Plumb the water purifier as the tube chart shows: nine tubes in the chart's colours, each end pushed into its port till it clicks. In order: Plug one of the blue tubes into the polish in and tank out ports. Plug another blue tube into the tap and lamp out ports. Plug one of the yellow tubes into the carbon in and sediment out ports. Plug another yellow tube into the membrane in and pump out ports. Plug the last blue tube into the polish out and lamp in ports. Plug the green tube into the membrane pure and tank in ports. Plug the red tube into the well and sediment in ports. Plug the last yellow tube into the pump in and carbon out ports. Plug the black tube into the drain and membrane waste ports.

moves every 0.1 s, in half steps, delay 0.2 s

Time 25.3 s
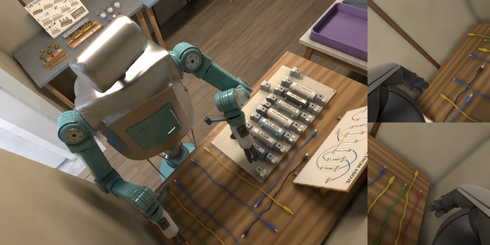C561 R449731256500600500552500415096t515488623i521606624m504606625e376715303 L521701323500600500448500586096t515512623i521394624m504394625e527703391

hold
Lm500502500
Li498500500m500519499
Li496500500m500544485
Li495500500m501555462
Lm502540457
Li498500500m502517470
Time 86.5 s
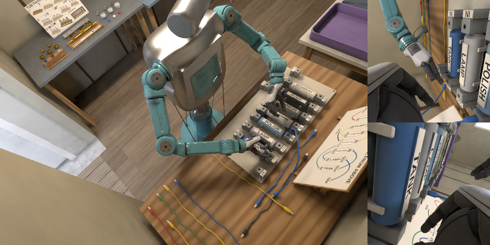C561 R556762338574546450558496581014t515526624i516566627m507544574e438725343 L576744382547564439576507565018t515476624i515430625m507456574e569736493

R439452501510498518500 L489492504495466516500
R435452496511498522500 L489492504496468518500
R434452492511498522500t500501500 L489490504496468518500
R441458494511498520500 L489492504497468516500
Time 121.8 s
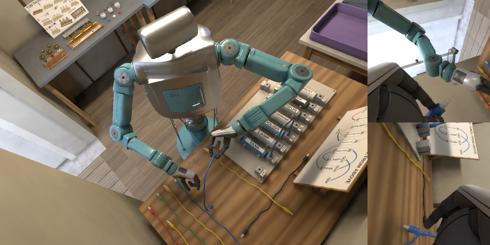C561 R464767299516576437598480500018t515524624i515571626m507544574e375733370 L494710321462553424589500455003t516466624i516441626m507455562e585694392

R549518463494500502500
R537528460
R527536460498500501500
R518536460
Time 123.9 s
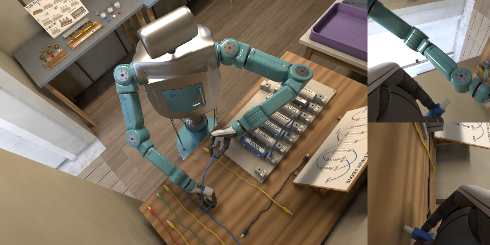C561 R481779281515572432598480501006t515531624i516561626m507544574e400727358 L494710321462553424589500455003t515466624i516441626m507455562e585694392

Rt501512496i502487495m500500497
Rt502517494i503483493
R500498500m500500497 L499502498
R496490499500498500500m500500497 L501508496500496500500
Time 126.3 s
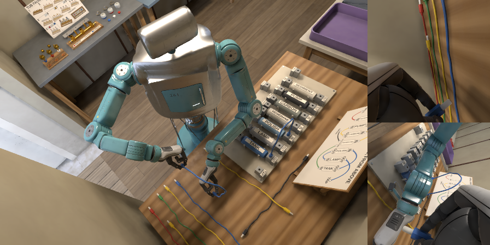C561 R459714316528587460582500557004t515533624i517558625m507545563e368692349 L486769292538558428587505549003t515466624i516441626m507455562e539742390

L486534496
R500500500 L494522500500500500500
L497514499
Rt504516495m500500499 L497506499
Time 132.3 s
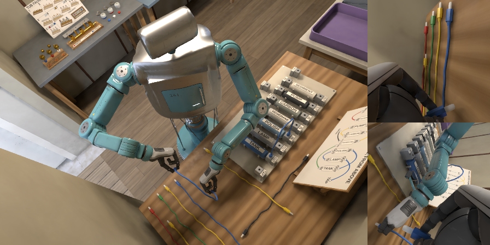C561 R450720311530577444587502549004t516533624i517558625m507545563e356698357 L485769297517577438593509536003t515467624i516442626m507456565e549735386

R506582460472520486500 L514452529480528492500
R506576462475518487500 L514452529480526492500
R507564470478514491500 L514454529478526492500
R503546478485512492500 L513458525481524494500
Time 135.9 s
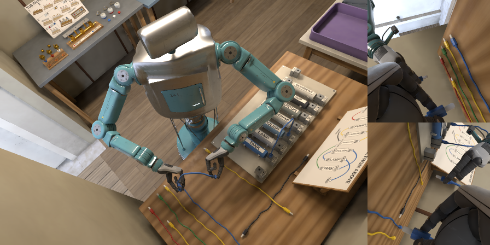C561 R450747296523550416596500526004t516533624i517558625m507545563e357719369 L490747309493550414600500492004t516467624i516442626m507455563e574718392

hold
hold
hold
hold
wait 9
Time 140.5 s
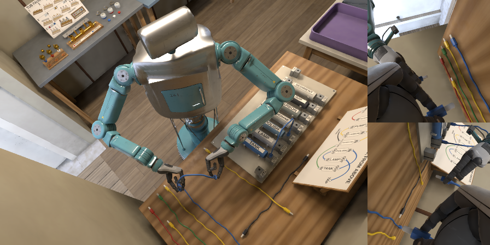C561 R450747296523550416596500526004t517533624i517558625m507545563e357719369 L490747309493550414600500492004t516467624i516442626m507455563e574718392

hold
hold
hold
hold
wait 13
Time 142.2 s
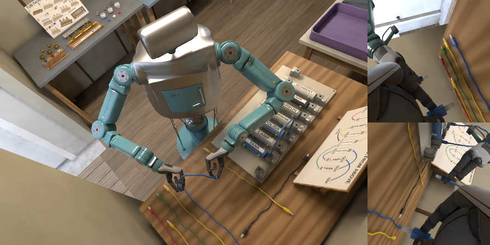C561 R450747296523550416596500526004t517533624i517558625m507545563e357719369 L490747309493550414600500492004t516467624i516442626m507455563e574718392

hold
hold
hold
hold
Lt501482494
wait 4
B500500501
B500500507
B499500519
B497499531
B496498542
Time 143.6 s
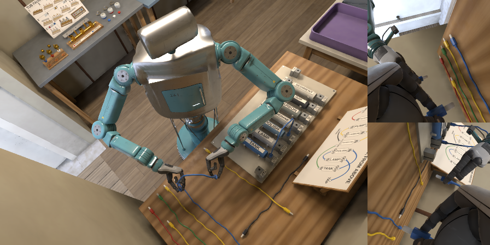C561 R450747296523550417596500527004t517533624i517558625m507545563e357719368 L491747309493550414600500492004t516467624i516442626m507455563e574718393

B496498552
B495499560
B495498567
B495498571
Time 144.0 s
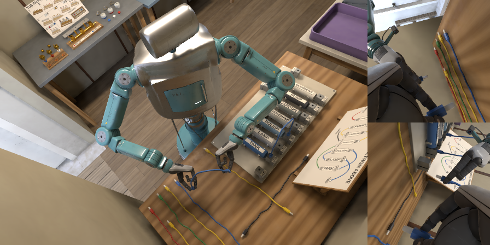C561 R465747298532550420593500537004t517533624i517558625m507545563e366719357 L503747314502550414600500503004t516467624i516442626m507455563e578718409

B494498574
B494498574
B494498572
L500500500499500498500 B495498568
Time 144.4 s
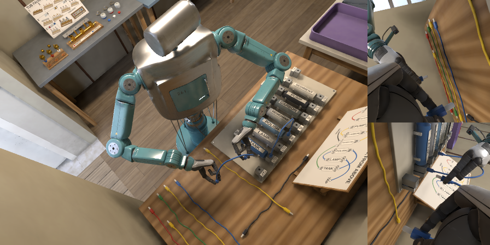C561 R496747305550550430581500558004t517533624i517558625m507545563e384719341 L530747331523551417596500527004t516467624i516442626m507455563e579718438

B495498563
B496498556
Lt500483494 B496498546
B497499535
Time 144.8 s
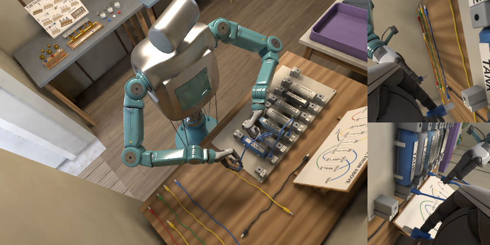C561 R522747319564550442567500574004t517533624i517558625m507545563e404719329 L549747351540550423588500547004t516467624i516442626m507455563e574718466

B498500524
B499500512
hold
hold
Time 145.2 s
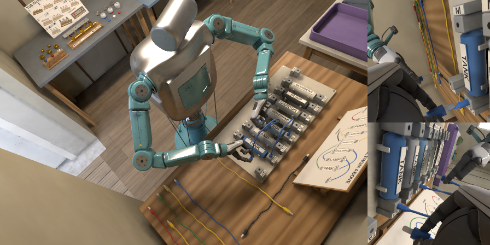C561 R534747328570550450558500581004t517533624i517558625m507545563e416719325 L557747364549550429582500557004t516467624i516442626m507455563e569718480

B500500500
hold
hold
hold
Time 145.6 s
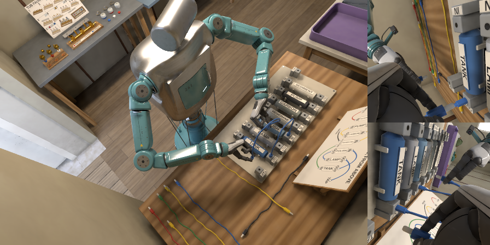C561 R534747329571550450558500582004t517533624i517558625m507545563e417719325 L558747364550550429582500557004t516467624i516442626m507455563e569718481

hold
hold
hold
hold
hold
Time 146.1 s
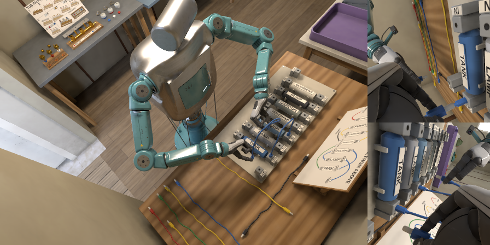C561 R534747329571550450557500582004t517533624i517558625m507545563e417719325 L558747364550550429582500557004t515467624i516442626m507455563e569718481

hold
hold
hold
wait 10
R503506497 L506500494497500499500
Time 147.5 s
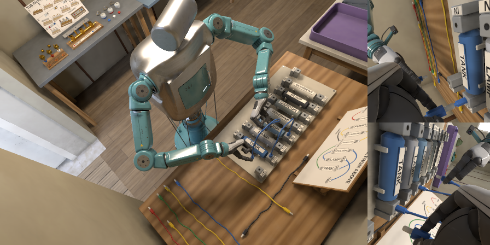C561 R534747329571550450557500582004t517533624i517558625m507545563e417719325 L558747364550550429582500557004t515467624i516442626m507455563e569718481

R508512493 L512502485497500497500
R515520487498500501500 L522506476494500496500
R521526480496500499500 L528512470494500494500
R526534477 L530516469494500494500
R526536477 L525518473
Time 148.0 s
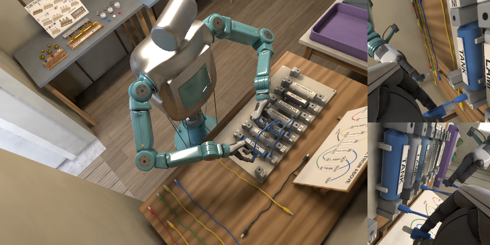C561 R536749327571550450557501582004t517533624i517558625m507545563e419719325 L560747361551547428582500557004t515467624i516442626m507455563e569718479

R522532478 L517516482497500499500
R518524484 L509510489t503483494
R511514488 L503506497
R506510494498500501500
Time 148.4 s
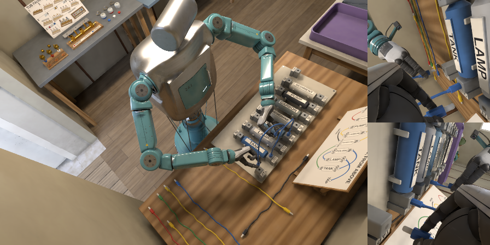C561 R542757322571549449557502582004t517533624i517558625m507545563e424718325 L566751355552544426582499557003t515467624i516442626m507455563e569718474

hold
L500500500
hold
hold
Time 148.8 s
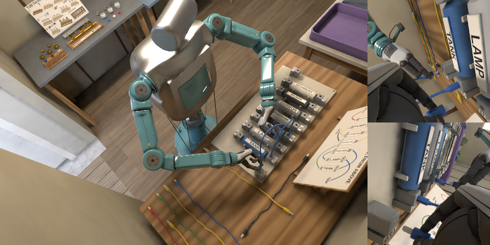C561 R543759321571549449557502582004t517533624i517558625m507545563e427718324 L566751355552543426582499557003t516467624i516442626m507455563e569718474

Rt501517494
hold
hold
hold
hold
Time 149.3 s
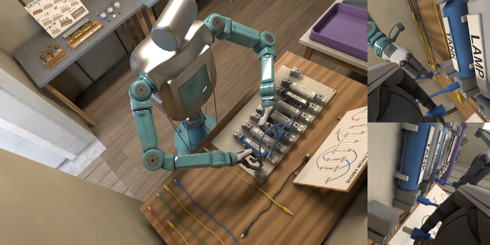C561 R543759321571549449557502582003t516533624i517558625m507545563e427718324 L566751355552543426582499557003t516467624i516442626m507455563e569718474

hold
hold
hold
hold
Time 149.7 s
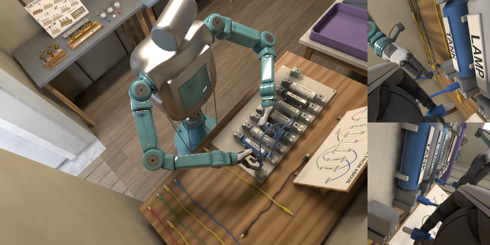C561 R543759321571549449557502582003t516533624i517558625m507545563e427718324 L566751355552543426582499557003t516467624i516442626m507455563e569718474

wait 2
R500502500
R502508499501502502500 Lt501483495i503518493
R502514499502502506500
R502516499
R502514499
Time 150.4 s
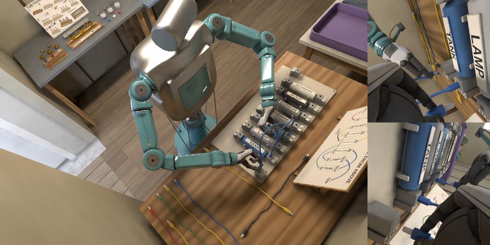C561 R543760321570549449558502582003t516533624i517558625m507545563e427718325 L566751355552543426582499557003t516467624i516442626m507455563e569718474

R500514500
R498512501
R498512501
R499514498
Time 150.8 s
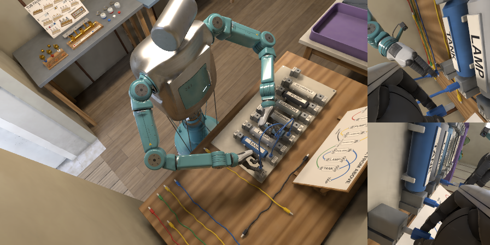C561 R544763320569551449558503581003t516533624i517558625m507545563e428718325 L566751355552543426582499557004t516467625i516442626m507455563e569718474

R497516497
R494516496t504516494i502484494
hold
R497510497
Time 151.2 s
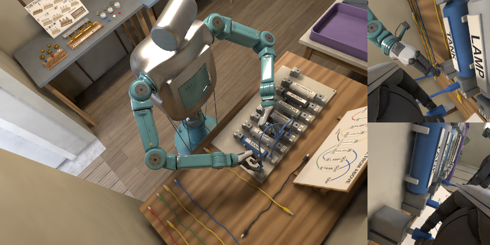C561 R544764321570550449558503581003t515534624i517559625m507545563e429718325 L566751355552543426582499557004t516467625i516442626m507455563e569718474

hold
hold
hold
hold
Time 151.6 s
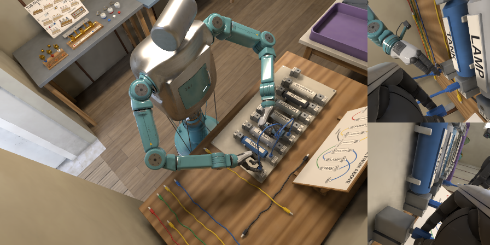C561 R543765320570550449558503581003t516534623i516559626m507545563e428718325 L566751355552543426582499557004t516467625i516442626m507455563e569718474

hold
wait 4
R499506498t501508498i501492498
R499504498t499500500i500499500
R498502501500500500500t500499500i500501500
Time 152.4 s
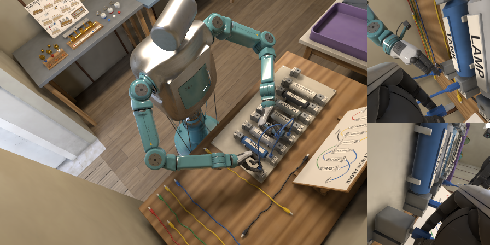C561 R543765320570550449558503581003t516534623i516559626m507545563e428718325 L566751355552543426582499557004t516467625i516442626m507455563e569718474

R500498500502500499500t500498500i500501500
R502486499506502506500t501498500i500502500
R502476499513502513500 Lt500483494
R502472499516502516500i500501499
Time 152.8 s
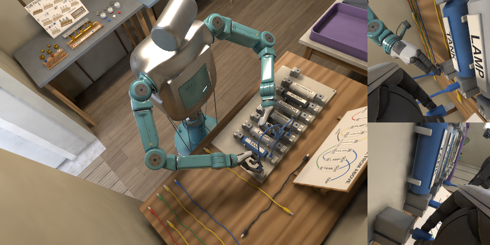C561 R543765320570551449558502581006t515532624i516561626m507545563e428718325 L566751355552543426582499557004t516467625i516442626m507455563e569718474

R504474499516502516500i500502499m500499504
Rt499499500
R500496500503500503500m500499508
Rm500500505
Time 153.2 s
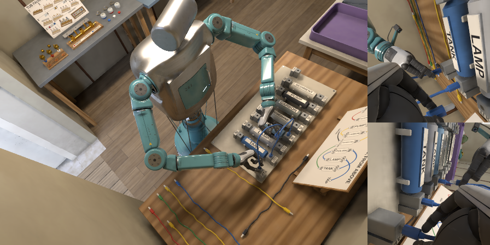C561 R543761320563563454559500581008t516531624i516563625m507545563e430714323 L566751355552543426582499557004t515467624i516442626m507455563e569718474

hold
Rm499500502
Rm499500502
Ri499500500m500500502
Rt500501500i500499500m500500503
